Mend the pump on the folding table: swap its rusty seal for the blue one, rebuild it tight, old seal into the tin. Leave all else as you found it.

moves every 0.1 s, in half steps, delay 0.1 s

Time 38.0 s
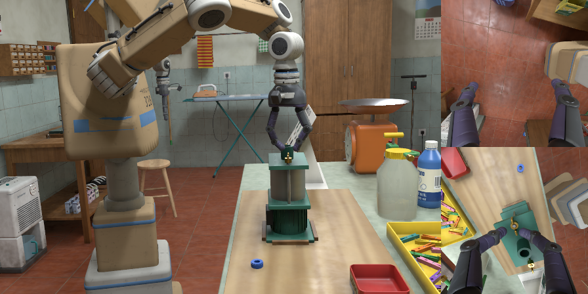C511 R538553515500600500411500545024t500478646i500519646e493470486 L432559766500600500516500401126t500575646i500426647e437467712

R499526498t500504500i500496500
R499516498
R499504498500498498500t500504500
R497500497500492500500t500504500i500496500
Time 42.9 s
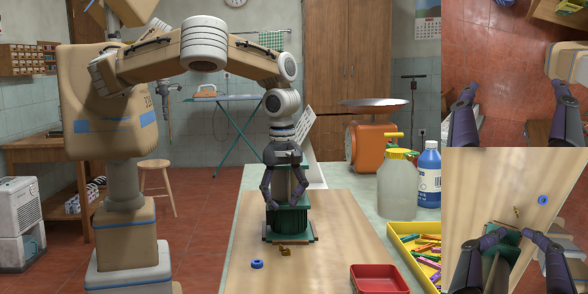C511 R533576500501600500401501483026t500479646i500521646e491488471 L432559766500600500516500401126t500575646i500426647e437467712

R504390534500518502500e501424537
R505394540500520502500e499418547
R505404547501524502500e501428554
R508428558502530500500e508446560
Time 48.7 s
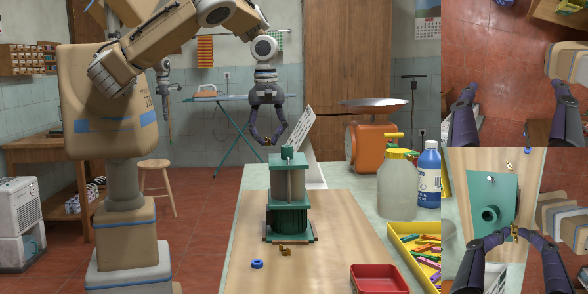C511 R527552536500600500401500513011t500486646i500513646e494466494 L432559767500600500516500401126t500575646i500426647e437467712

R466518477500538500500
R466524477500536502500
R466528477500536502500
R466530477500538500500
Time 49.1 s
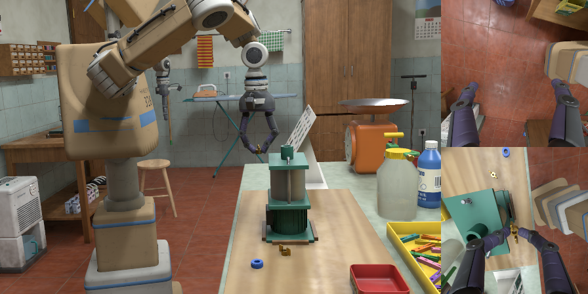C511 R520557532500600500408500538011t500486646i500513646e493470487 L432559766500600500516500401126t500575646i500426647e437467712

R464534479500538500500
R466544479500536500500
R468556478500534502500
R474576481502528500500
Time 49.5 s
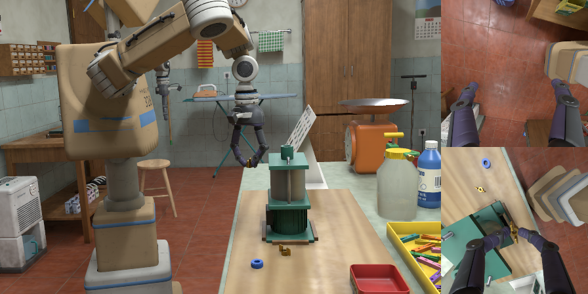C511 R514567528500600500421500561011t500486646i500513646e494476482 L432559766500600500516500401126t500575646i500426647e437467712

R481592487502522500500
R484602488500516500500
R488600491500512500500
R491600494
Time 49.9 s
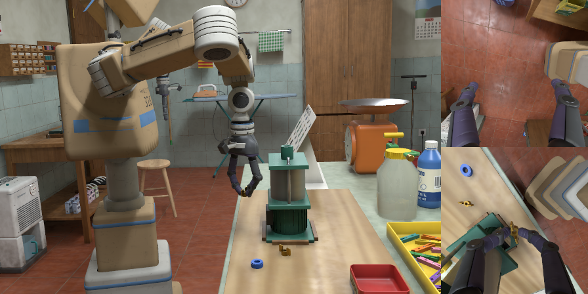C511 R511587526499600500429500571011t500486646i500513646e498489481 L432559766500600500516500401126t500575646i500426647e437467712

R495596497
R497582497500500498500
R499564498
R499546498
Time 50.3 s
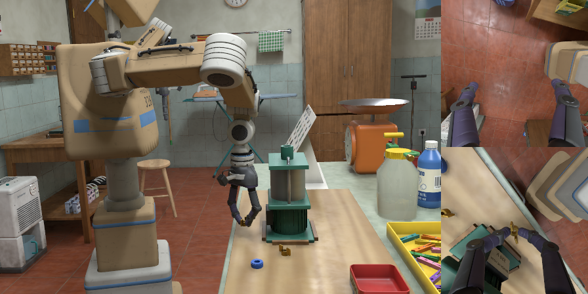C511 R510604525499600500430500572011t500486646i500513646e501501484 L432559766500600500516500401126t500575646i500426647e437467712

R498534500e500536500
R499516498
R499504498
hold
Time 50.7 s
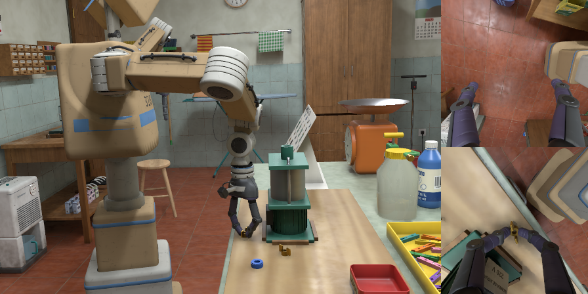C511 R510609525500600500430500572011t500486646i500513646e501506484 L432559766500600500516500401126t500575646i500426647e437467712

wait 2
Rt500506498i500491497
R499496498t500502499i500497499
R499494498t500499500i500501500
R499490498t500497500i500503500
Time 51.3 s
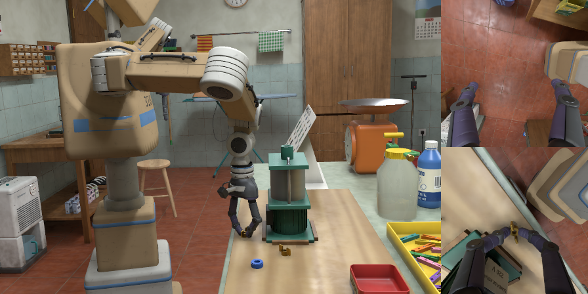C511 R510609525500600500430500571013t500485646i500514647e501506484 L432559766500600500516500401126t500575646i500426647e437467712

R499476498t500495500i500505500
R499458498t500494500i500506500
R498436500t500497500
R499418498t500499500
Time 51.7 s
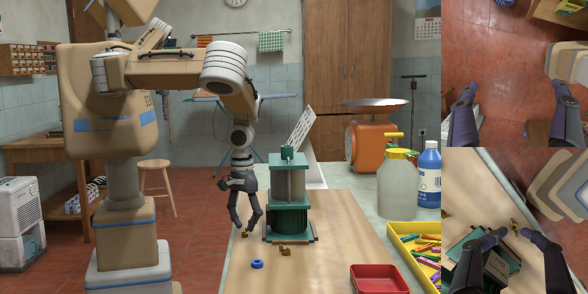C511 R510601525500600500430500571025t500479646i500520647e500501482 L432559766500600500516500401126t500575646i500426647e437467712

R499406498
R499408498e487440493
R498408500e485438492
R498406500e483438496
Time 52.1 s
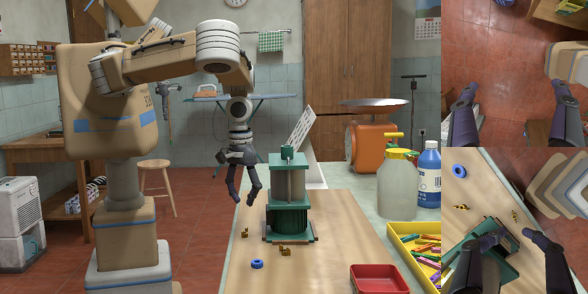C511 R510582526500600500430500571026t500479646i500521647e497489479 L432559766500600500516500401126t500575646i500426647e437467712

R499406498e479430501
R502406499500496502500t500494500i500506500e477430503
R516414502500484500500t500492500i500508500e481438512
R528426503500472500500e485444521
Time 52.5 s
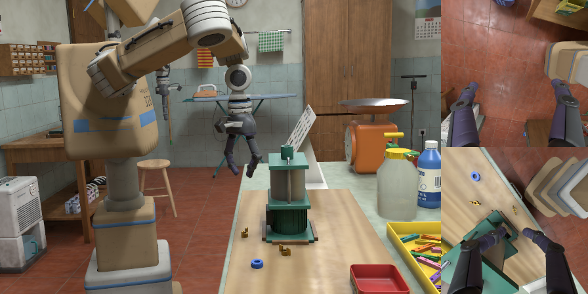C511 R511564526501600500427500568035t500474646i500525647e492476479 L432559766500600500516500401126t500575646i500426647e437467712

R538440503500464502500e491452527
R540450504500462502500
R542456504500460500500
R540458504500460500500
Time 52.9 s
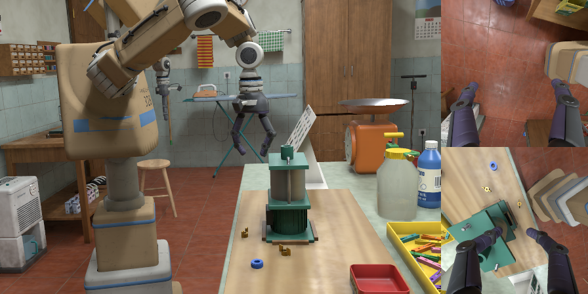C511 R520553527500600500411499547041t500471646i500529647e490468484 L432559766500600500516500401126t500575646i500426647e437467712

R538466503500460500500
R540474504500460498500
R540484504500460498500
R540490504499460498500
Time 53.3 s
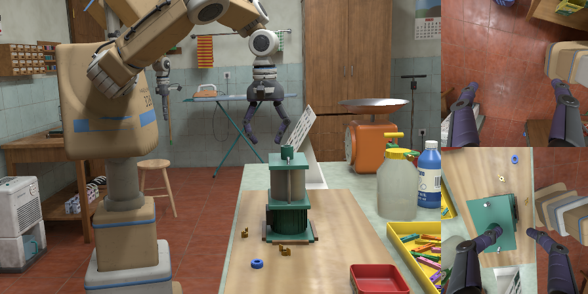C511 R529548528500600501402499520041t500471646i500529647e492465490 L432559766500600500516500401126t500575646i500426647e437467712

R540494504498460500500
R540496504500462498500
R536496503500464498500
R531496501500468498500
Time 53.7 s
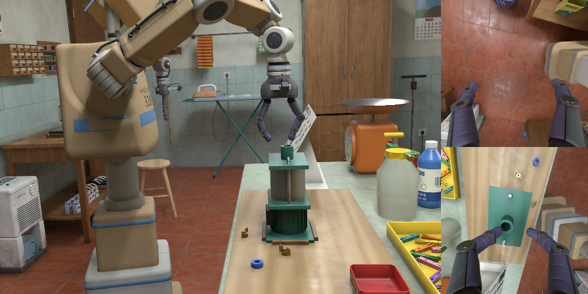C511 R537547530499600500400500492041t500471646i500529647e494465497 L432559767500600500516500401126t500575646i500426647e437467712

R516498500500480498500
R504498499
hold
hold
R497510497
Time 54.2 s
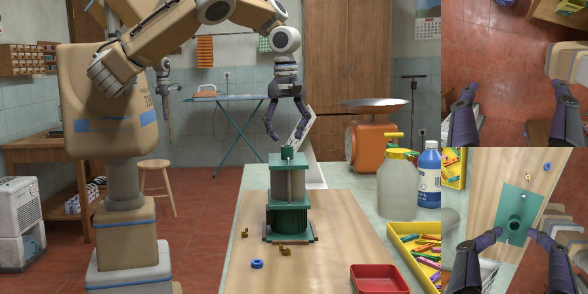C511 R540547530500600500401500484042t500471646i500529647e495465499 L432559766500600500516500401126t500575646i500426647e437467712

R499522498
R499532498
R499532498t500505500i500495500
R497528497
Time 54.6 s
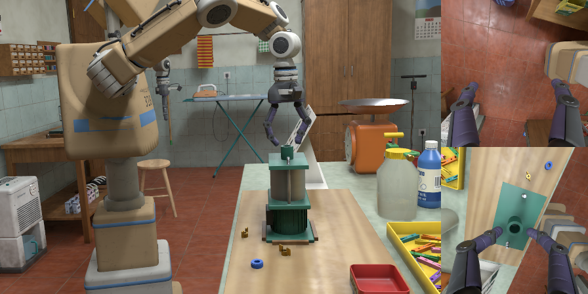C511 R540552530500600500401500484041t500471646i500529647e496468498 L432559766500600500516500401126t500575646i500426647e437467712

R497522497t500505500i500495500
R497514497500500500500t500504500i500495500
Rt500504500i500495500
Rt500499500i500495500
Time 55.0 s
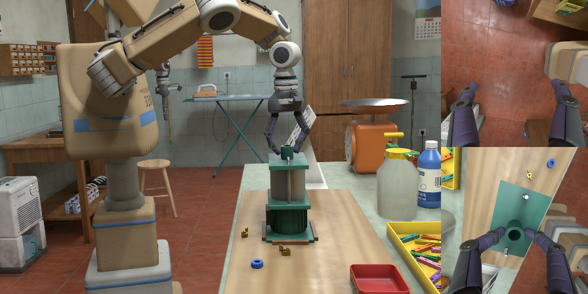C511 R540557530500600500401500484029t500477646i500523647e497470498 L432559766500600500516500401126t500575646i500426647e437467712

Rt500504499i500493498
Rt500512496i500482493
R499496498t500520492i500473487
R499490498t500521491i500471486
R499476498i500471487
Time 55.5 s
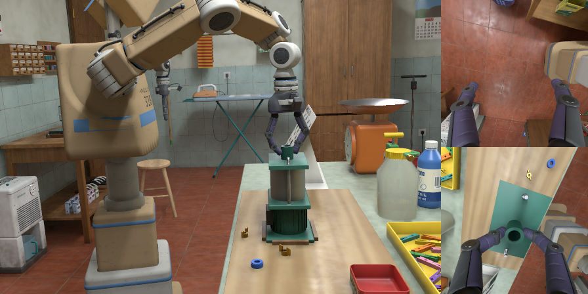C511 R540556530500600500401500484025t500479645i500520646e497470498 L432559766500600500516500401126t500575646i500426647e437467712

R498458500
R497436497
R497422489500502500500
R498440458500506500500
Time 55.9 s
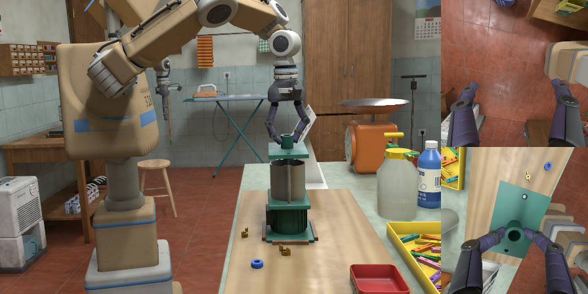C511 R540544529500600500401500485025t500479645i500520646e494464498 L432559767500600500516500401126t500575646i500426647e437467712

R498468423500510500500
R499494397500514500500
R500504389500516500500
R500508389500516500500
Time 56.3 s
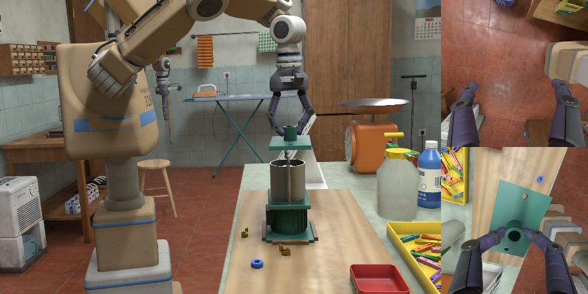C511 R540543511500600501400500493025t500479645i500520646e490464488 L432558766500600500516500401126t500575646i500426647e437467712

R500510393500514500500
R499524397498514500500e489518462
R499542405498512500500e494526466
R499562419498510500500e502542466
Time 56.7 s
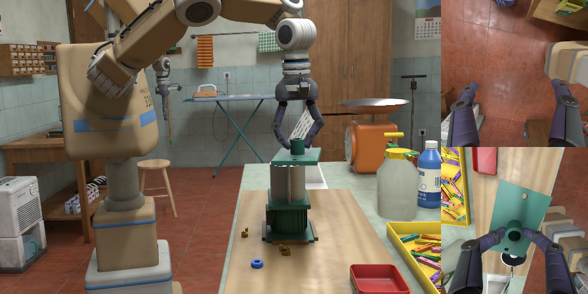C511 R541549490500600501400500503025t500479645i500520646e488468479 L432559766500600500516500401126t500575646i500426647e437467712

R499578430500510500500e509560463
R499586436500510500500e511568466
R498586440498508500500e509570471
R496588439499508498500e508570475
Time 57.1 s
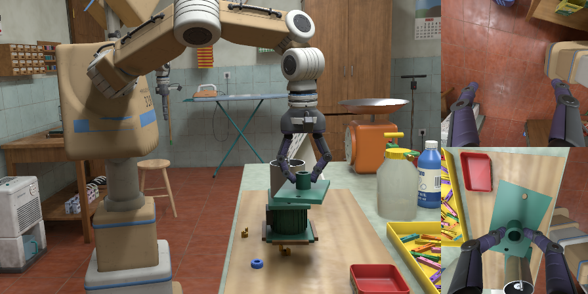C511 R541566476499600500400499509025t500479645i500520646e489481471 L432558766500600500516500401126t500575646i500426647e437467712

R496586439500508498500e507570481
R498586440500508498500e509566490
R500584442499508498500e511568498
R499580446498508500500e517566506
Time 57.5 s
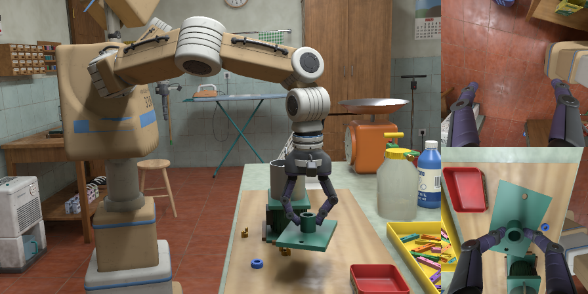C511 R541585464500600500401500515025t500479645i500520646e490495468 L432558766500600500516500401126t500575646i500426647e437467712

R499572452500506500500e517566516
R499558471500504498500e515552514
R498550485e511546515
R499538496499502498500e509532515
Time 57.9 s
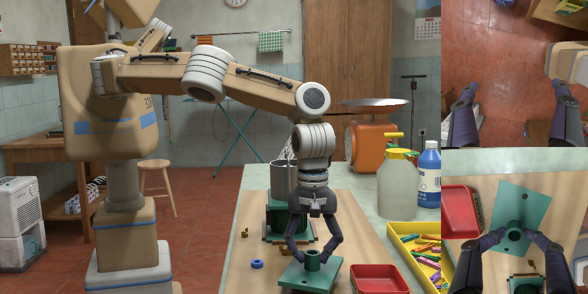C511 R541599457499600501402499518025t500479645i500520646e493507471 L432558766500600500516500401126t500575646i500426647e437467712

R496532499
R498514500
R498502500
hold
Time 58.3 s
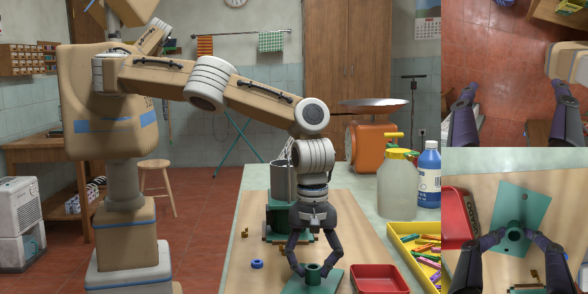C511 R541604457500600500402500519025t500479645i500520646e493510472 L432558766500600500516500401126t500575646i500426647e437467712

R498494501
R498496501t500515495i500477491
Rt500505499i500492498
R498494500t500499500i500501500
R498492500t500497500i500503500
R498490500t500495500i500504500
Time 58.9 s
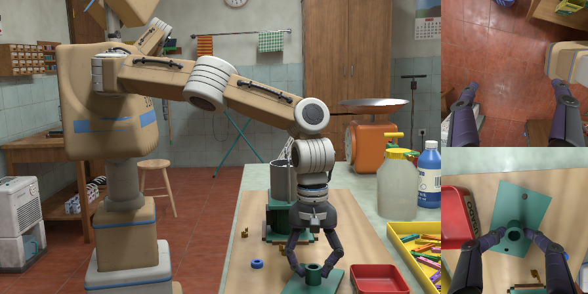C511 R541604457500600500402500519028t500477646i500522647e494510472 L432559766500600500516500401126t500575646i500426647e437467712

R496476501t500493500i500507500
R496460501t500495500
R496438507500502500500t500485500i500516500
R495422519500506500500t500475500i500525499
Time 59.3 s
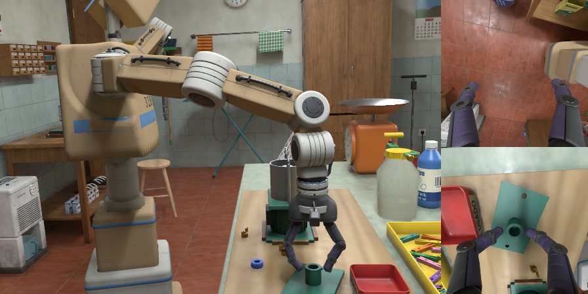C511 R541598457500600500402500519043t500470646i500529647e492505470 L432559766500600500516500401126t500575646i500426647e437467712

R496418549500514500500t500473500i500527499
R494420573502520500500
R495424587501524502500i500510500e502452509
R495428589501524502500e507440520
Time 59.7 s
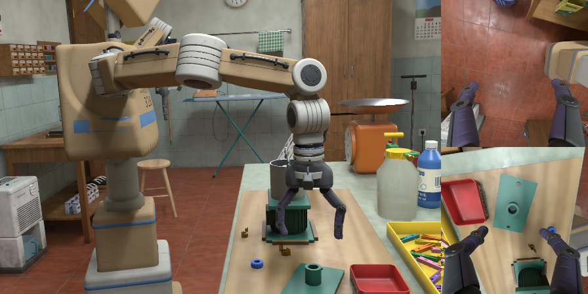C511 R541582468501600500404501529098t500442646i500557646e489495467 L432559766500600500516500401126t500575646i500426647e437467712

R496428592500524502500e511438530
R494428591500524502500e512444534
R495428589501526502500e514442543
R495426589501526502500e513440548
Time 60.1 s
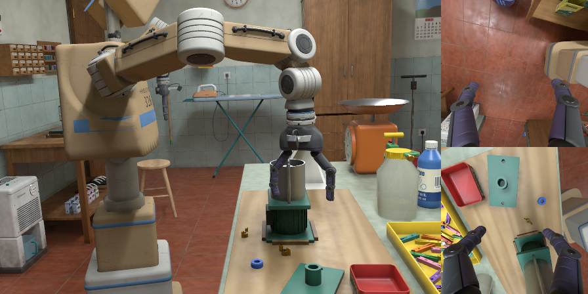C511 R541567487501600499411501545102t500441646i500559647e491483473 L432559766500600500516500401126t500575646i500426647e437467712

R495428587502524500500e511440554
R496432592502524500500e512444561
R495456596502528500500e517458564
R496484602502528500500
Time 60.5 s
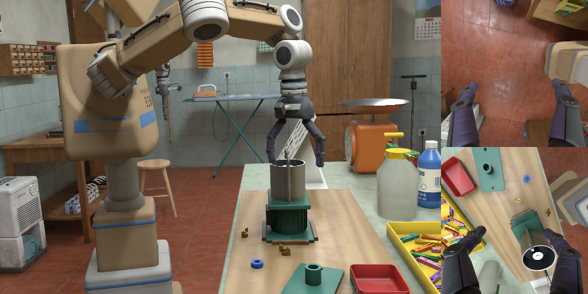C511 R540553506501600500421501561102t500441646i500559647e493472484 L432559766500600500516500401126t500575646i500426647e437467712

R497514598501528502500
R496528592502526500500
R495526569502520500500
R495516544502512500500
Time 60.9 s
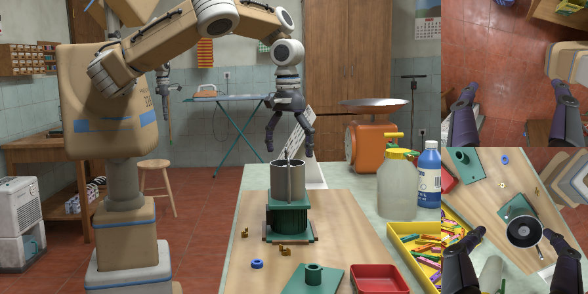C511 R540557527500600499435500576102t500441646i500559647e498474494 L432559767500600500516500401126t500575646i500426647e437467712

R497508522502506500500
hold
hold
hold
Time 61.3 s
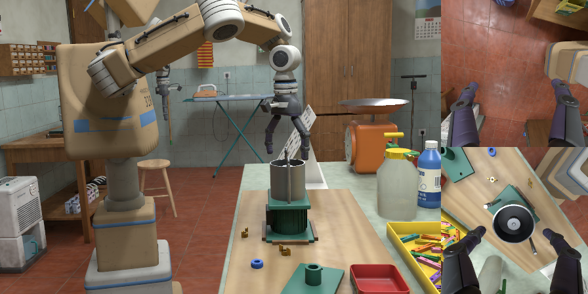C511 R539558530500600500437500577102t500441646i500559647e499475496 L432559766500600500516500401126t500575646i500426647e437467712

R499508498
R499518498
R499528498
R499530498t500507500i500495500
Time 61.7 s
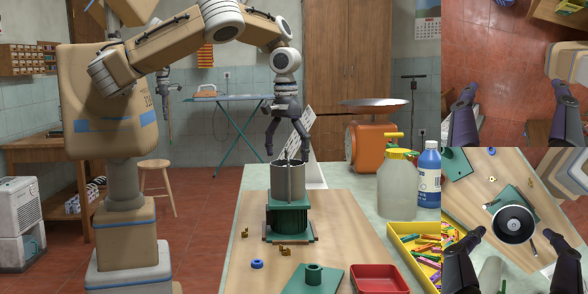C511 R540561530500600500437500577102t500441646i500559647e500477496 L432559767500600500516500401126t500575646i500426647e437467712

R499528498
R497520497
R497510497t500501500i500495500
Rt500496500i500495500
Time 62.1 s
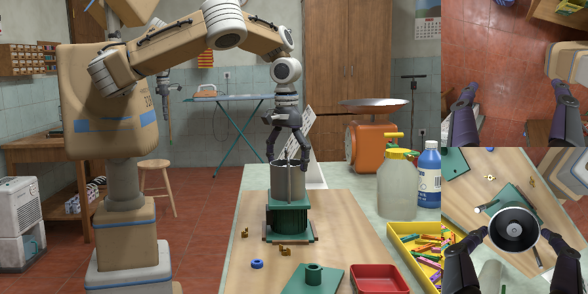C511 R540567530499600500437500577092t500447646i500555647e501480496 L432559766500600500516500401126t500575646i500426647e437467712

Ri500495500
Ri500495500
Rt500504500
Rt500511500i500488500
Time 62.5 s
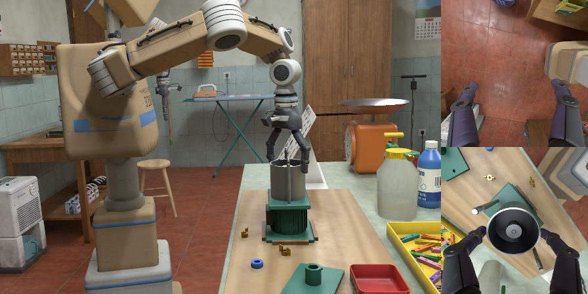C511 R540567530500600500437500577088t500445646i500549647e501480496 L432559767500600500516500401126t500575646i500426647e437467712

Rt500515500i500481499
Rt500514500i500480499
R497496497t500516500i500477498
R497490497
R499476498
R499458498
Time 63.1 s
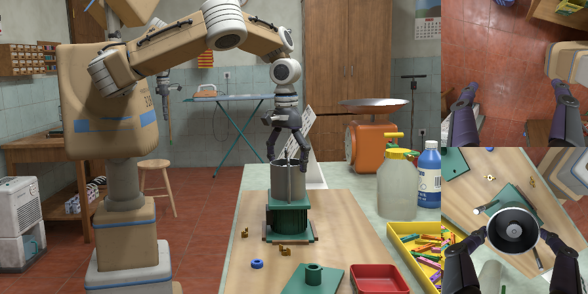C511 R540565530500600500437500577084t500447646i500548647e501479495 L432559766500600500516500401126t500575646i500426647e437467712

R497436497e486458513
R496418499e479442519
R498408500e476440523
R499404498e474442529
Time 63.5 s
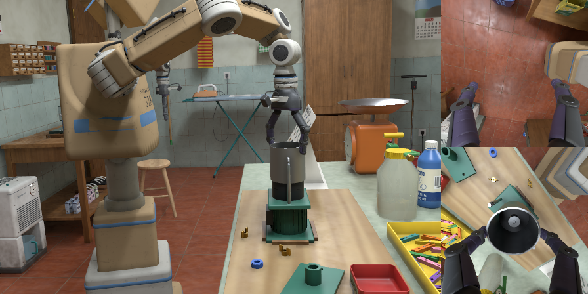C511 R540550530500600500437500577084t500448646i500548647e497469497 L432559766500600500516500401126t500575646i500426647e437467712

R499406496e471442534
R500412490e470446538
R511430464e474460529
R523454432e484480515
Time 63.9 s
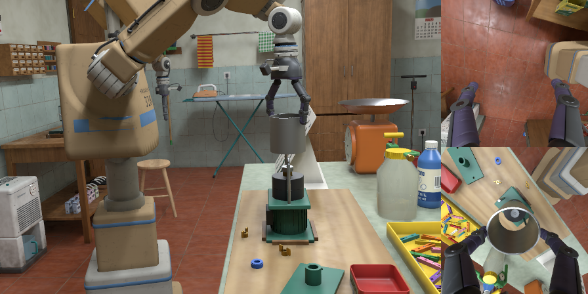C511 R541532526500600500436500577084t500447646i500548647e490458503 L431559767500600500516500401126t500575646i500426647e437467712

R532476405e500500502
R536494396e516524496
R531532409
R524566426
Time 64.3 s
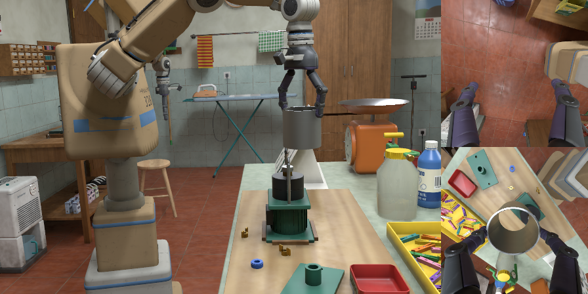C511 R548532509500600501436499577084t500447646i500548647e492461501 L432559766500600500516500401126t500575646i500426647e437467712

R516592444
R510602459
R508610467e524570461
R510608469e525580467
